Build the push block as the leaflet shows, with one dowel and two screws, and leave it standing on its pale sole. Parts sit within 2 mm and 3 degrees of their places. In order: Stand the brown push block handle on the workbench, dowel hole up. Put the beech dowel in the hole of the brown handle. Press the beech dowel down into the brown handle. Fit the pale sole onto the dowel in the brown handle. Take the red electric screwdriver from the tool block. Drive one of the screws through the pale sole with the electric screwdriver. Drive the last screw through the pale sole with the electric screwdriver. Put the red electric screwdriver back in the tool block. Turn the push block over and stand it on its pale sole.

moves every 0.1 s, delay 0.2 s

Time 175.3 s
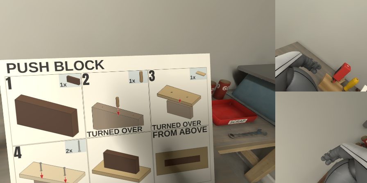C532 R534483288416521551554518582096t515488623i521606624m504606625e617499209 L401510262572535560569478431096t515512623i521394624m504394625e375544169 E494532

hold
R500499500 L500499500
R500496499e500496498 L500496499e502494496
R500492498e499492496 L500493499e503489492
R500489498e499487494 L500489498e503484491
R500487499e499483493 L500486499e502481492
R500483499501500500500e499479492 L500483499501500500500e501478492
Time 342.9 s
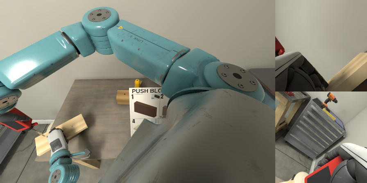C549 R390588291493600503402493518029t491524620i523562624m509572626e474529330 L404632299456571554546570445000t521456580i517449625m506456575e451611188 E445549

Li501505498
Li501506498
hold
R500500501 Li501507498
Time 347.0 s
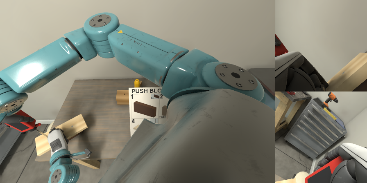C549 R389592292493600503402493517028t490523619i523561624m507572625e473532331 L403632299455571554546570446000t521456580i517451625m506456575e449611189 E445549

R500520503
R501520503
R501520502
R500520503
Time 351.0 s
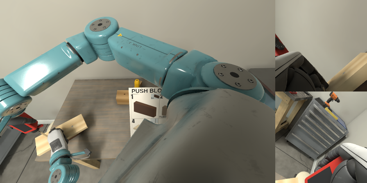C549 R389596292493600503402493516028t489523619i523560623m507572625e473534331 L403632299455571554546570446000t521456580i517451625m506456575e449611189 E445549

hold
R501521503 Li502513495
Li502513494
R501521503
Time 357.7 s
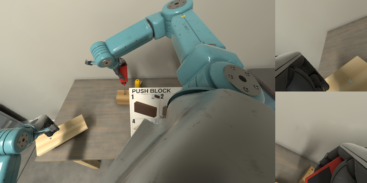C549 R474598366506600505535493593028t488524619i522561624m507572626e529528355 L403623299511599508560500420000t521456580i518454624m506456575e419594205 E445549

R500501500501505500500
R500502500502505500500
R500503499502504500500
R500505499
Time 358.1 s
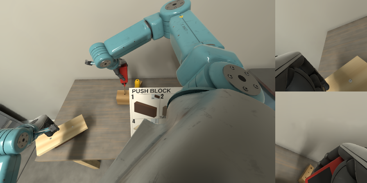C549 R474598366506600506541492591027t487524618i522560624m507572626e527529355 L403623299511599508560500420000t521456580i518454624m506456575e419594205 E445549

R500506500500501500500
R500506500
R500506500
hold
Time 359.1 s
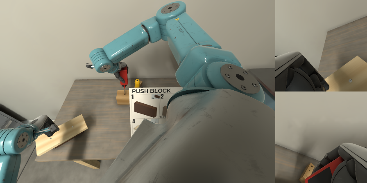C549 R474603366506600507545491589027t487524618i522560624m507572626e525531355 L403623299511599508560500420000t521456580i518454624m506456575e419594205 E445549

hold
hold
R500508499499497500500
R500518498499493500500e499504500
R500524498499490499500e498507500
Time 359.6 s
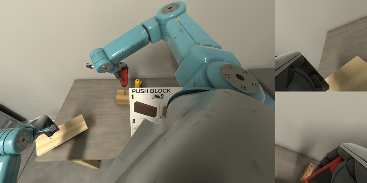C549 R474603366506600508545491589027t487524619i522560624m507572626e525531355 L403623299511599508560500420000t521456580i518454624m506456575e419594205 E445549

R500524498499490499500e498508500
R500522499499493499500e498508500
R501517499499496500500e498506500
R502510499
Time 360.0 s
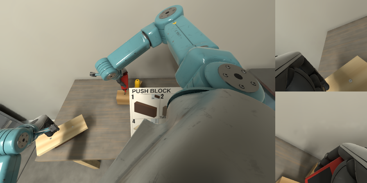C549 R474612365505600508533491594027t488524619i522561624m507572626e525533355 L403623299511599508560500420000t521456580i518454624m506456575e419595205 E445549

R502505499
hold
hold
R500499500500500500500
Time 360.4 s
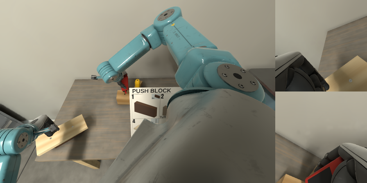C549 R473615365505600508531491595027t488524619i522561624m507572626e525534355 L403622299511599508560500420000t521456580i518454624m506456575e419594206 E445549

hold
hold
hold
R500499500
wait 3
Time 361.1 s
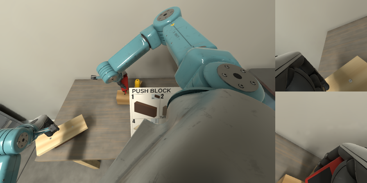C549 R473615365505600508531491595027t487524619i522560624m507572626e524534355 L403622299511599508560500420000t521456580i518454624m506456575e419594205 E445549

Rt520544485
R500500500t509522496i499489495m499491497
Rt500499500i500501500m500500501
Rm500501500
R501500499500500500500t500499500i500502500m500502500
Rt500500499i500502500m500502499
R500499500t500498499i500503500m500504500
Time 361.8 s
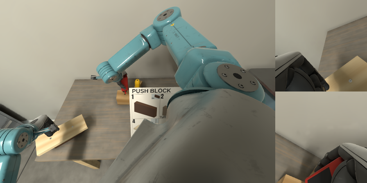C549 R473615365505600508531491595032t487521619i523562624m507573626e524534355 L403622299511599508560500420000t521456580i518454624m506456575e419594205 E445549

Rt513491503i500512501m499508500
Rt520487505i499518501m498513500
R500500500t519489504i499518501m498512499
Rt515494503m498507500
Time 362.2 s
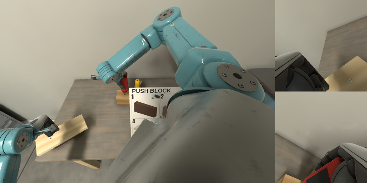C549 R473615365505600508531490595043t493516620i523570624m507579626e524534355 L403622299511599508560500420000t521456580i518454624m506456575e419594206 E445549

Rt510498502m499501500
Rt507500501m499497500
hold
Rt502501500i499501500
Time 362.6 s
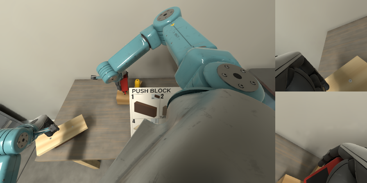C549 R473615365505600508531490595064t512507624i522584625m504588626e524534355 L403622299511599508560500420000t521456580i518454624m506456575e419594206 E445549

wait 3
Lt500500509i499488503m500500505
Lt498508529i498470505m499497523
Lt496532543i499454503m498475543
Lt495550535i503452499m499443544
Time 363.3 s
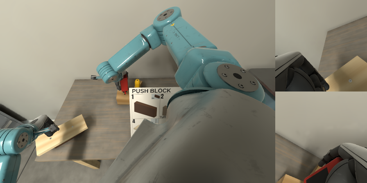C549 R473615365505600508531490595062t515508624i521585625m504585625e524534355 L403622299511599508560500420000t521456581i518453624m506456575e419594206 E445549

Lt497546517i502467496m499441528
Lt498531501i503481496m500465509
Lt499514497i503491497m500483499
Lm500494499
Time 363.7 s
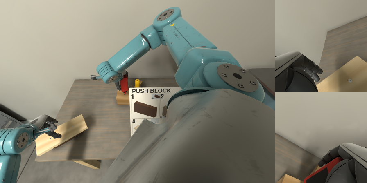C549 R473615365505600508531490595062t515508624i521585625m504585625e524534355 L403622299511599508560500420077t516499626i519403627m504410626e419594206 E445549

hold
R500497500t500497500i500504500m500503500 L499499499t500493501i500508501m500505500
R501488498t500491500i500509500m500509500 L498495497t500486501i500514501m500512500
R501475497499500500500t500486500i500514500m500514500 L496491494t500484501i500516501m500513500
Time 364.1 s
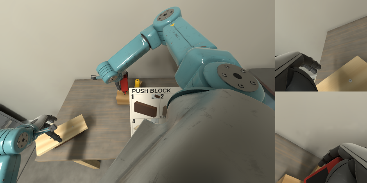C549 R473615365505600508531490595062t515508624i521585625m504585625e524534355 L403622299511599508560500420096t515512623i521394624m504394625e419594206 E445549

R500460496t500483499i500513500m500517500 L493486491501499500500t500487500i500514500m500512500e488494491
R497450496499499500500t501487499i500510500m500513500 L491485489503498499500t500494500i500507500m500512500e484492486
R493448495498497500500i500507499 L489487487506495496500t500493500i500506500m500505500e489498482
R487457495495494501500 L488490487508493494500m500505500
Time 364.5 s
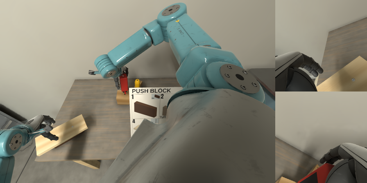C549 R473608364505600508531491595083t515498624i521596625m504596626e528531355 L402620297511599508560500420076t515498624i521409625m504406625e417593204 E445549

R476480496489488503500t500499500 L487493488510491494500t500493500i500505500m500501500
R468500496487483503500 L487494488510491494500t500499500i500501500
R469508492493479501500e490499500 L487495488510491494500m500502500
R474508487502478500500e486497499 L487495489510491494500
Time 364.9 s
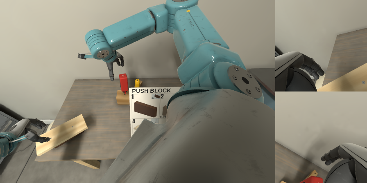C549 R467588362502600500522500598096t515488623i521606624m504606626e530524355 L396614292516596521568504427059t515490624i521417625m504415625e414594196 E445549

R480509481510478500500 L488494489510491494500
R481511477513479502500 L488495488510491494500
R473515473510477504500 L488494489511491494500
R465519470504475505500e476505497 L489496488510491494500
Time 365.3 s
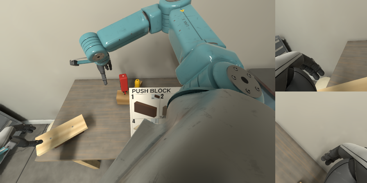C549 R456592357502600500491500600096t515488623i521606624m504606626e524524354 L391612288521590537577508437058t515490624i521417625m504416625e417597188 E445549

R461521469500473505500 L488495488510491494500
R460521469499473505500 L488495489510491494500
R459521469499473505500 L489495489510491494500
R459520468499475505500e475511494 L489495489510491494500
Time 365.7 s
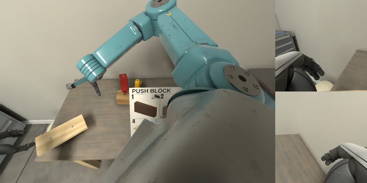C549 R442599345494599508457490590096t515488623i521606624m504606626e515526353 L386609283523582553586509449058t515490624i521417625m504416625e420600182 E445549

R460520467498478505500e473513492 L488496489511491494500
R462520465497484504500e469514489 L488496489511491494500
R465520462496492502500e463516484 L489495489510491494500
R468519458495500500500e456517477 L490495489510491494500
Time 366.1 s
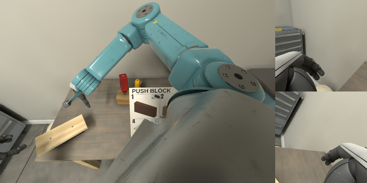C549 R425608331486599504428487568096t515488623i521606624m504606626e504532351 L381606279522570568592508462058t515490624i521417625m504416625e425603177 E445549

R471518455494509499500e454519471 L490495490510492494500
R474518454494515497500e454521465 L490496490509492495500
R477520457494517496500e458523462 L491496491508493496500
R482523464495515497500e467523465 L493497493507494496500
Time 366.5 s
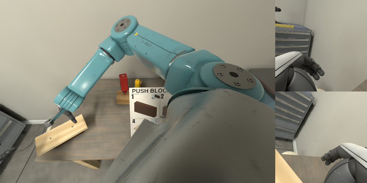C549 R411616314486599497427492568096t515488623i521606624m504606626e487539342 L377604275518558580597504475058t515490624i521417625m504416625e430605175 E445549

R490524479497509499500e481520476 L495498496505496497500
R496522493 L496498497503497498500
R500513500
R501504501500500500500
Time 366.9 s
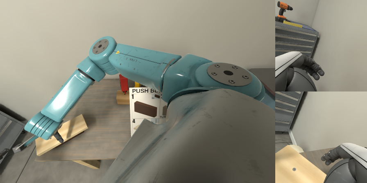C549 R404625299489599492442500581096t515488623i521606624m504606626e473548328 L373602272514548586599500484058t515490624i521417625m504416625e434607174 E445549

R500500500
hold
hold
R499505501
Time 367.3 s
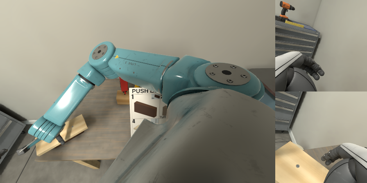C549 R404629299489599492442500582096t515488623i521606624m504606626e472550327 L373602272513547587599500485058t515490624i521417625m504416625e434607174 E445549

R499511502500501500500
R499514501
R499514500
R500510500
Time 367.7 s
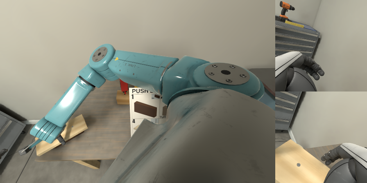C549 R403632299489599492443500582096t515488623i521606624m504606626e472552326 L373602272513547587599500485058t515490624i521417625m504416625e434607174 E445549

hold
R500501500
hold
hold
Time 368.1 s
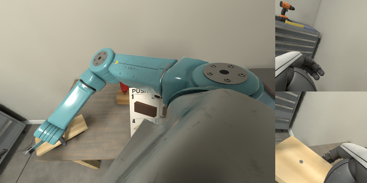C549 R403635299489599492443500582096t515488623i521606624m504606626e472554325 L373602272513547587599500485058t515490624i521417625m504416625e434607174 E445549

Rt500504501i500497501m500498500
Rt500506501i500495501m500495499
Rt500506501m500496500
Rt500506501i500499500m500495500
Rt500500501m500494500
Ri500501500
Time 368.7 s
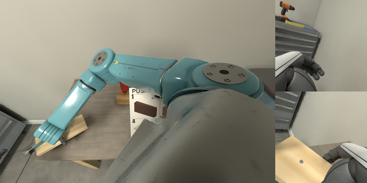C549 R403635299489599492443500582096t515491624i521602625m504603625e472554325 L373602272513547587599500485058t515490624i521417625m504416625e434607174 E445549

Rt500507502i500492502m500498500
Rt500527504i500480503m500493501
Rt501544500i499470502m500487500
Rt501548498i499469501m500484500
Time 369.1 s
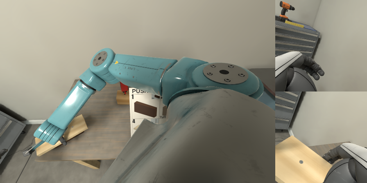C549 R403635299489599492443500582094t516492624i521603625m504599625e472554325 L373602272513547587599500485058t515490624i521417625m504416625e434607174 E445549

Rt502548497i499469500m500483499
Ri499468500
hold
Rt501545497m501482500
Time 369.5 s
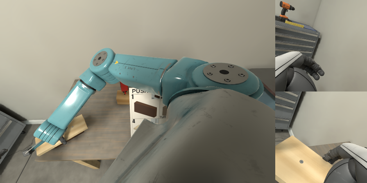C549 R403635299489599492443500582085t516498626i521598626m504598625e472554325 L373602272513547587599500485058t515490624i521417625m504416625e434607174 E445549

hold
hold
R500487500 L502501503502499495500
R500474501499501500500e501482507 L504503507503497489500
R499465507494505502500e506478514 L506504512505496484500
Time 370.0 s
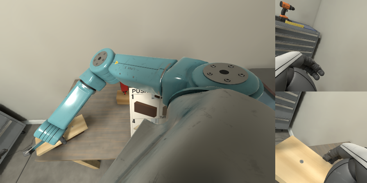C549 R403635299489599492443500582084t516499626i521598626m504598625e472555325 L373602272513547587599500485058t515490624i521417625m504416625e434607174 E445549

R499465512488509502500 L507505515506496480500e502501515
R499474518482512503500 L508506517506496478500e495499509
R499484520479514503500 L508506517506495477500e492497506
R500490521478516503500 L508507516506495477500e495498508
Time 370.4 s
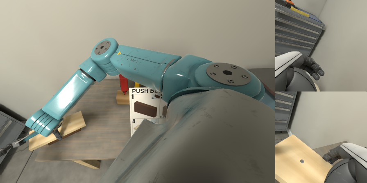C549 R403623301486598485449506586084t515499626i521598626m504598626e475547331 L375603277518538591597479489058t515490624i521417625m504416625e436608180 E445549

R499490521479516504500 L509506516506495477500e495498507
R500491520479516504500 L510507516507495477500e493498505
R500492520478516504500 L509506516507495477500e491497503
R500492520478516504500 L509506516506495477500e494497506
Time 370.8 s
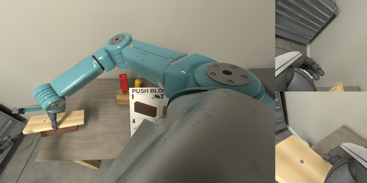C549 R402617309475588460467532589084t515499626i521598626m504598626e485548339 L379605284522523595586449493058t515490624i521417625m504416625e433607183 E445549

R500492520479516504500 L509506517506495477500e496497508
R500493520479516503500t503544497m500482499 L510507517507495477500e495497506
R500492519478516503500 L509507516507495477500e493497504
R500492519478516504500 L509506516506495477500e492496504
